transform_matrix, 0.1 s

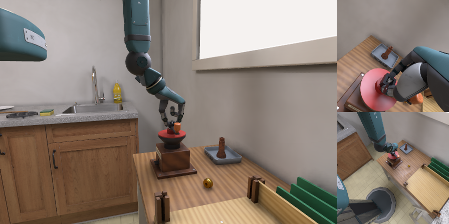R 521 55 1021, 2 15 -99, 99 -13 0, 11, tips 16 29 124, 15 64 125, 7 45 63. Base. Camera 271 -562 1189, 35 92 -19, 93 -36 -1
matrix: 0.126 0.992 0.019 0.521 0.981 -0.128 0.149 0.055 0.151 0.000 -0.989 1.021; gripper: 0.011; thumb: 0.016 0.029 0.124; index: 0.015 0.064 0.125; middle: 0.007 0.045 0.063
base: 0.000 0.000 0.000

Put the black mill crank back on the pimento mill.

matrix: 0.128 0.992 0.020 0.521 0.981 -0.129 0.145 0.054 0.147 0.001 -0.989 1.015; gripper: 0.000; thumb: 0.017 0.058 0.112; index: 0.021 0.034 0.111
